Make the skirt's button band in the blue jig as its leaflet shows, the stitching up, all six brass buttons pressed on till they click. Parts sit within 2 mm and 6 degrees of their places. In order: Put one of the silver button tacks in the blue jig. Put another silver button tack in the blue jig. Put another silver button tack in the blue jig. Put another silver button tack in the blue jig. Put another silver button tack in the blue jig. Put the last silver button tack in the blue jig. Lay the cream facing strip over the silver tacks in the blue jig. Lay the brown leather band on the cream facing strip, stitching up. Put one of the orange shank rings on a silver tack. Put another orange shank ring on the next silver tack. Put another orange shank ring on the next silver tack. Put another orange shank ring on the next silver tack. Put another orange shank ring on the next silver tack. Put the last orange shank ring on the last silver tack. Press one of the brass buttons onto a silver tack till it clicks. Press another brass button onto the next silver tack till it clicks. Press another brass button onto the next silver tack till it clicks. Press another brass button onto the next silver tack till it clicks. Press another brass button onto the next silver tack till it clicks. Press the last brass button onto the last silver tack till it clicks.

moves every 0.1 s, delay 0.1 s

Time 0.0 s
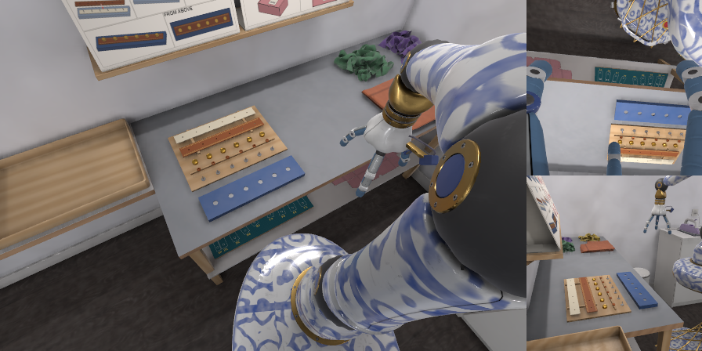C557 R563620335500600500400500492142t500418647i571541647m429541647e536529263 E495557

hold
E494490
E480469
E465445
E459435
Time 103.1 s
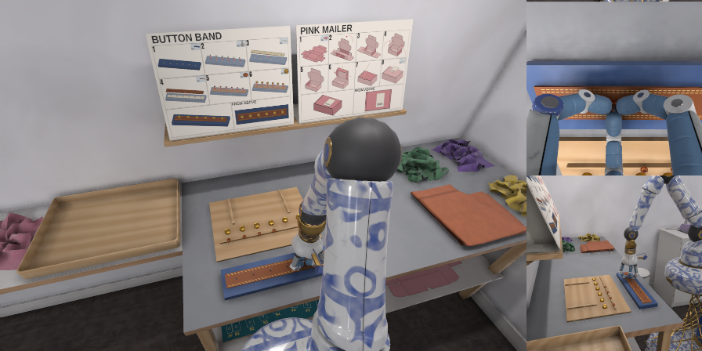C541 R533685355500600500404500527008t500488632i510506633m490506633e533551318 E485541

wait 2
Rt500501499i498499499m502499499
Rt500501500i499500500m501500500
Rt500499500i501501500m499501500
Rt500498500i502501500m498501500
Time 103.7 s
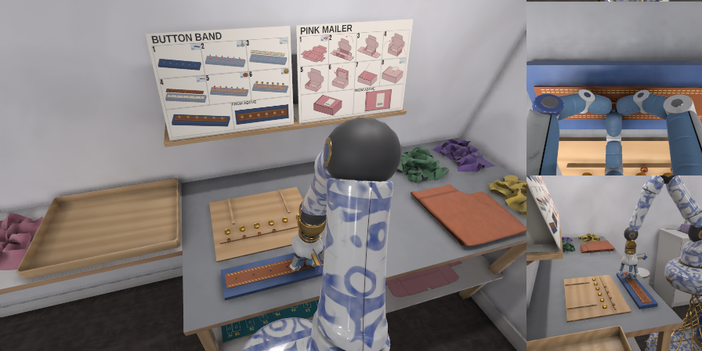C541 R533685355500600500404500527008t500488633i510506633m489506633e533551318 E485541

Rt500497500i503501500m497501500
Rt500495500i505503500m495503500
hold
Rt500497500i503502500
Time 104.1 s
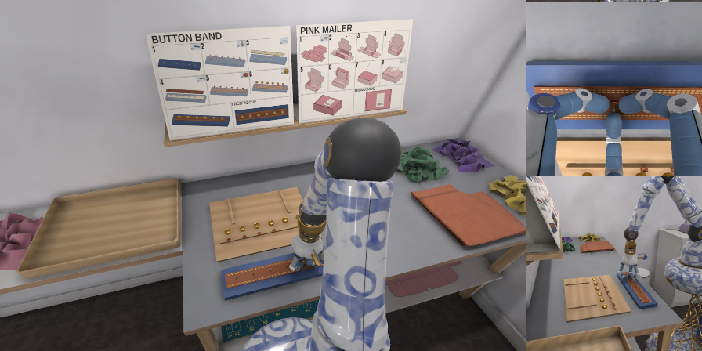C541 R533685355500600500404500527013t500485633i512507633m487507633e533551318 E485541

hold
Ri501500500
R500497500
R500493500e496496494
R496491506
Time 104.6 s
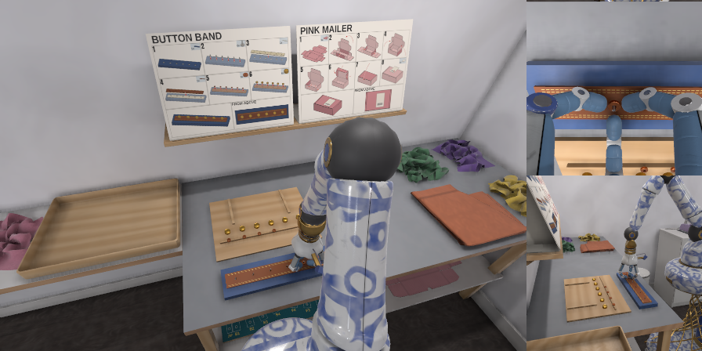C541 R533685355500600500404500527020t500482633i515509633m484509633e533551317 E485541

R488491516
R481493528
R477496535
R474499539
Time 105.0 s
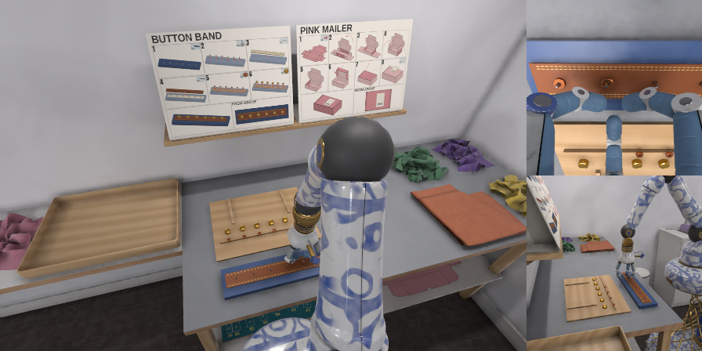C541 R528681362500600500404500527020t500482633i515509633m484509633e529550318 E485541

R472500540
R473501538
R475501536
R479501531
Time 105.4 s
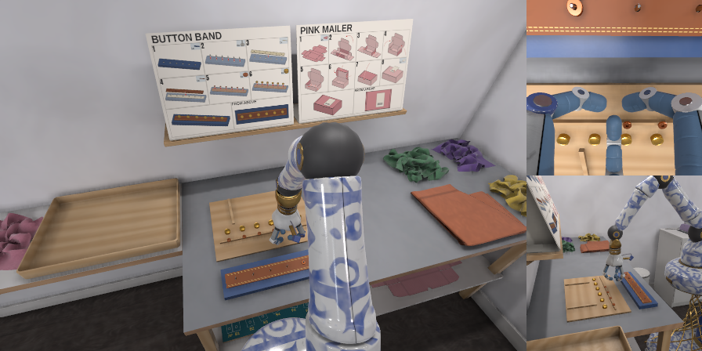C541 R517681378500600499404500527020t500482633i515509633m484509633e524557325 E485541

R484501522
R491501513
hold
hold
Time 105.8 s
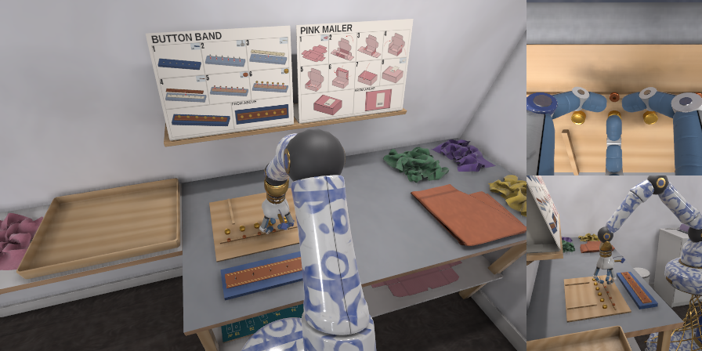C541 R510681388500600499404500527020t500482633i515509633m484509633e520563330 E485541

hold
hold
hold
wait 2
R501505501
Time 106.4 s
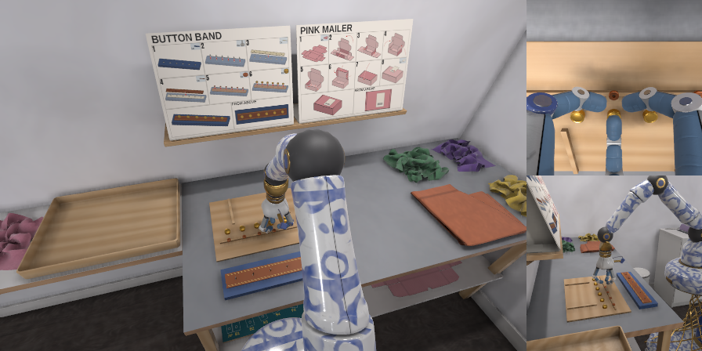C541 R510681388500600500404500527020t500482633i515509633m484509633e521563330 E485541

R501511501
R501513501
R500511500
R500508500
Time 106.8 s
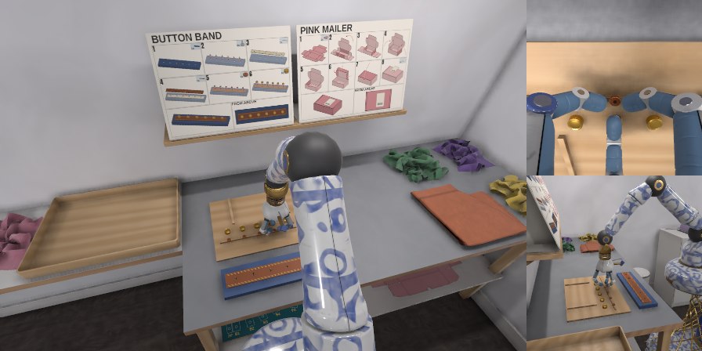C541 R510685388500600500404500527020t500482633i515509633m484509633e520565332 E485541

R500505500
hold
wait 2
Rt500505500i496497500m505497499
hold
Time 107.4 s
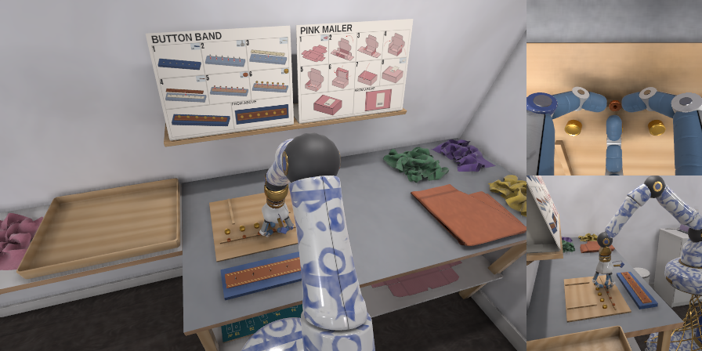C541 R510687388500600500404500527020t500482633i515509633m484509633e520566333 E485541

Rt500505500i496497500
Rt500504500i495497500m505498500
Rt500504500i495498500m504498500
Rt500504500i495498500m504498500
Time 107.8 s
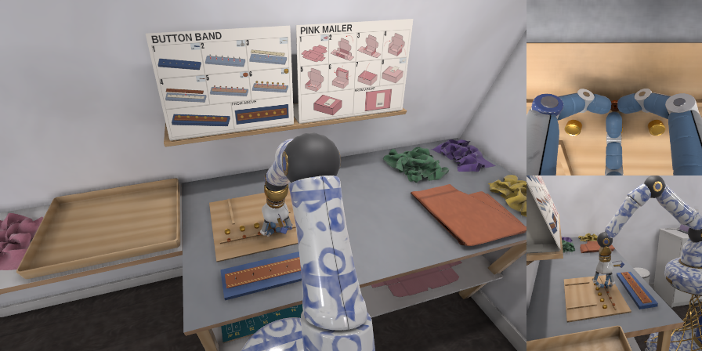C541 R510687388500600500404500527009t500488633i511506633m489506632e520566333 E485541

Rt500501499i498499498m502499498
R500501500t500502497i495497496m504497496
R500499500t500503497i494497495m505497496
R500494500i495497496m505497496
